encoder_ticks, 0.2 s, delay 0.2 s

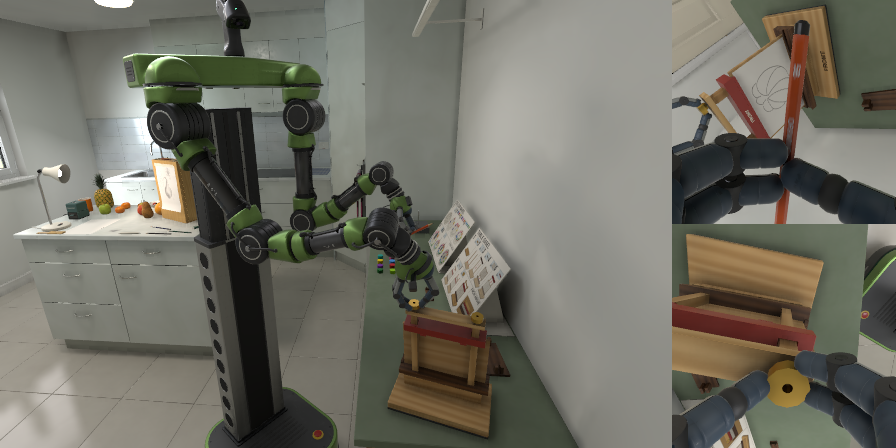R joints -20 31 78 21 -69 168, 651 60 1126, -7 21 -98, -81 -58 -6, 17, tips 0 -17 144, 12 15 145, -12 18 146. L joints 25 -8 137 0 -95 -99, 468 301 1193, 58 -43 -69, 10 88 -47, 0, tips 0 7 128, 12 -7 130, -12 -7 130. Torso joints 829. Base. Camera 1092 -660 1618, -67 67 -32, 72 70 -3
1819,2397,2935,2289,1267,3961,17,0,-17,144,12,15,145,-12,18,146,2330,1955,3611,2050,965,923,0,0,7,128,12,-7,130,-12,-7,130,829,0,0,2048

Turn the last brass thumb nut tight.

1824,2399,2934,2314,1259,3924,18,0,-19,144,12,17,145,-12,20,146,2330,1955,3611,2050,965,923,0,0,-1,125,12,11,112,-12,11,112,829,0,0,2048
